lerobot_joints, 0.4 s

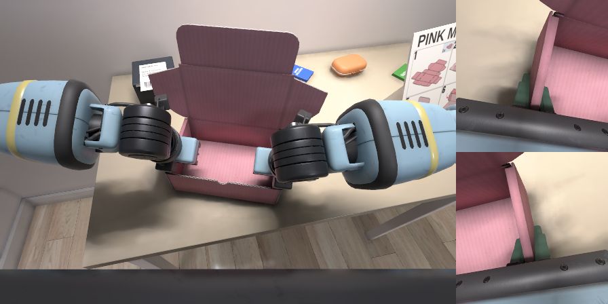R joints 108 32 -98 125 51 -90 105, 448 -114 823, 40 -7 -91, -16 -99 0, 9. L joints 115 35 -105 120 55 -73 84, 485 108 822, 40 -6 -92, -16 -99 0, 9. Torso joints 382. Base. Head 0 56. Camera 193 -1 1273, 56 0 -83, 0 -100 0
{"right_j1.pos": 108.0, "right_j2.pos": 32.2, "right_j3.pos": -98.4, "right_j4.pos": 125.1, "right_j5.pos": 51.0, "right_j6.pos": -90.2, "right_j7.pos": 104.7, "right_grip.pos": 8, "left_j1.pos": 115.0, "left_j2.pos": 34.8, "left_j3.pos": -104.7, "left_j4.pos": 119.8, "left_j5.pos": 54.6, "left_j6.pos": -73.3, "left_j7.pos": 84.0, "left_grip.pos": 9, "t1.pos": 382.4, "forward.pos": 0.0, "left.pos": 0.0, "turn_left.pos": 0.0, "pan.pos": -0.1, "tilt.pos": 55.9}

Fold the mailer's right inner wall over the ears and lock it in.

{"right_j1.pos": 106.4, "right_j2.pos": 25.7, "right_j3.pos": -97.4, "right_j4.pos": 124.8, "right_j5.pos": 50.6, "right_j6.pos": -95.0, "right_j7.pos": 111.3, "right_grip.pos": 7, "left_j1.pos": 114.3, "left_j2.pos": 41.4, "left_j3.pos": -106.3, "left_j4.pos": 124.0, "left_j5.pos": 51.0, "left_j6.pos": -70.4, "left_j7.pos": 80.6, "left_grip.pos": 7, "t1.pos": 382.7, "forward.pos": -0.2, "left.pos": 0.1, "turn_left.pos": 0.0, "pan.pos": 0.1, "tilt.pos": 56.0}
